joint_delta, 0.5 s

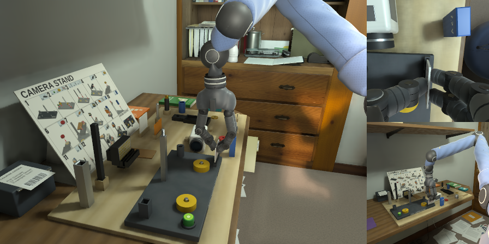R joints 11 125 -8 132 -69 32 1, 434 -538 90, -5 7 -100, -64 76 8, 0, tips 0 -10 176, 15 10 178, -15 10 178. Torso joints 413. Base. Camera 913 -4 461, -51 -77 -39, -83 56 0

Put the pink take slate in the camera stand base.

R495492494504503486504500t500513494i500490496m500490496 B500500500
